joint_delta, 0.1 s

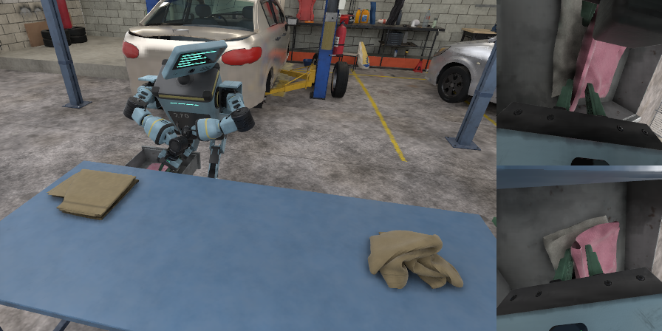R joints 130 -9 -117 69 -85 94 74, 524 -10 745, 5 -50 -87, 2 -87 50, 24. L joints 128 28 -115 127 53 -45 117, 414 -3 744, 22 -49 -84, -1 -86 50, 24. Torso joints 290. Base. Camera 1737 664 1588, -85 -15 -51, -19 98 2

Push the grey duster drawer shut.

R506503510503504498499500 L519497501506526486493500 B500500500
